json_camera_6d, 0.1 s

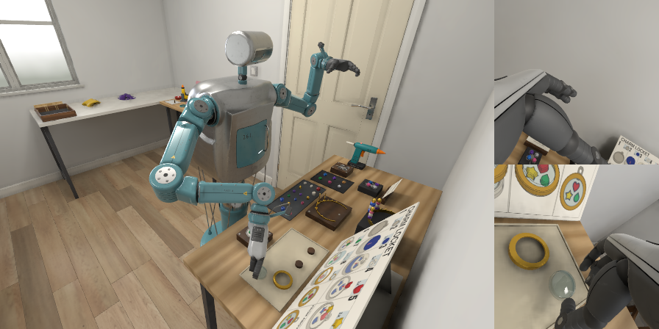R 34 308 696, -1 87 50, -23 48 -85, 31, tips 16 15 108, 16 79 108, 7 44 74. L 418 -407 1007, -26 67 -70, -96 -12 24, 96, tips 15 12 123, 21 -106 124, 4 -106 125. Base. Camera 636, 0 -87 -49
{"right": {"position": [0.034, 0.308, 0.696], "rotation": [0.974, 0.123, -0.190, -0.226, 0.483, -0.846], "gripper": 0.031, "thumb": [0.016, 0.015, 0.108], "index": [0.016, 0.079, 0.108], "middle": [0.007, 0.044, 0.074]}, "left": {"position": [0.418, -0.407, 1.007], "rotation": [-0.078, -0.736, -0.672, -0.963, -0.118, 0.241], "gripper": 0.096, "thumb": [0.015, 0.012, 0.123], "index": [0.021, -0.106, 0.124], "middle": [0.004, -0.106, 0.125]}, "base": [0.000, 0.000, 0.000]}

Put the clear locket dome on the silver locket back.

{"right": {"position": [0.036, 0.317, 0.694], "rotation": [0.974, 0.115, -0.197, -0.229, 0.475, -0.850], "gripper": 0.031, "thumb": [0.016, 0.015, 0.108], "index": [0.016, 0.079, 0.108], "middle": [0.007, 0.044, 0.074]}, "left": {"position": [0.418, -0.407, 1.007], "rotation": [-0.078, -0.737, -0.672, -0.963, -0.118, 0.241], "gripper": 0.096, "thumb": [0.015, 0.012, 0.123], "index": [0.021, -0.106, 0.124], "middle": [0.004, -0.106, 0.125]}, "base": [0.000, 0.000, 0.000]}
